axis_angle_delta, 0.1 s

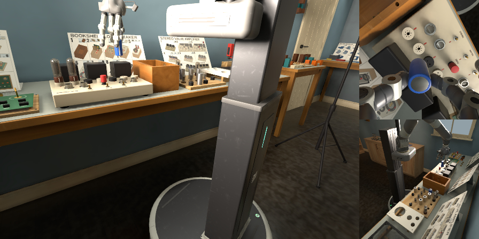R 525 92 1057, 2 -1 -100, -59 80 -2, 28, tips 0 -27 175, 30 95 176, 0 25 177, -30 94 176. Base. Camera -289 625 1086, 57 -71 -41, -77 -64 4

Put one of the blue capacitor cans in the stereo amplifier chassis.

position: 1.2 5.4 0.0; rotation: 0.00 0.01 1.00 5.7; gripper: 1.3; thumb: 0.0 2.3 -0.9; index: 0.0 0.0 -0.1; middle: 0.0 -3.5 -1.6; ring: 0.0 0.0 0.0
base: 0.0 0.0 0.0
